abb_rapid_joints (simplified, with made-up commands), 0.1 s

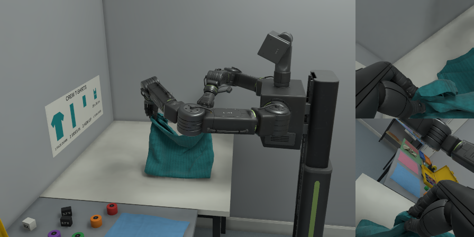R joints 91 47 -76 133 93 -51 10, 360 1 248, 4 21 -98, 19 96 22, 0, tips 12 32 105, 18 41 105, 4 40 106, -11 38 102, -23 39 92. L joints 94 26 -80 74 106 -65 -23, 595 20 249, 2 -6 -100, -34 94 -6, 0, tips 12 -31 105, 18 -44 106, 1 -43 106, -11 -39 102, -23 -40 92. Torso joints 653. Base. Camera 105 1427 775, 25 -91 -34, -97 -25 -3
T_ROB_R: MoveAbsJ [90.9,46.9,-76.0,133.0,92.5,-51.2,10.2], v10, fine, tool0;
T_ROB_R: g_MoveTo 0.0;
T_ROB_R: Set_thumb [12.1,31.6,104.9];
T_ROB_R: Set_index [18.1,41.4,105.3];
T_ROB_R: Set_middle [4.3,40.2,105.5];
T_ROB_R: Set_ring [-10.7,38.0,101.8];
T_ROB_R: Set_little [-22.9,39.5,91.7];
T_ROB_L: MoveAbsJ [94.2,26.2,-80.2,74.4,105.7,-64.5,-23.3], v10, fine, tool0;
T_ROB_L: g_MoveTo 0.1;
T_ROB_L: Set_thumb [11.9,-30.5,105.3];
T_ROB_L: Set_index [18.3,-43.6,106.0];
T_ROB_L: Set_middle [1.0,-42.9,105.6];
T_ROB_L: Set_ring [-10.5,-38.6,102.2];
T_ROB_L: Set_little [-22.9,-40.1,91.9];
Set_torso [653.2];
Set_base [0.0,0.0,0.0];

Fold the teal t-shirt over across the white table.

T_ROB_R: MoveAbsJ [89.5,48.6,-76.3,133.6,92.4,-50.6,8.5], v80, fine, tool0;
T_ROB_R: Set_thumb [17.2,67.1,85.6];
T_ROB_R: Set_index [15.5,21.1,95.1];
T_ROB_R: Set_middle [4.2,30.4,100.0];
T_ROB_R: Set_ring [-10.6,37.9,101.8];
T_ROB_R: Set_little [-22.8,39.5,91.7];
T_ROB_L: MoveAbsJ [94.3,25.4,-81.9,74.3,105.7,-63.0,-23.1], v80, fine, tool0;
T_ROB_L: g_MoveTo 0.0;
T_ROB_L: Set_thumb [17.2,-66.7,85.4];
T_ROB_L: Set_index [15.2,-21.8,95.0];
T_ROB_L: Set_middle [4.1,-32.7,99.9];
T_ROB_L: Set_ring [-10.2,-37.7,102.6];
T_ROB_L: Set_little [-23.5,-40.3,91.8];
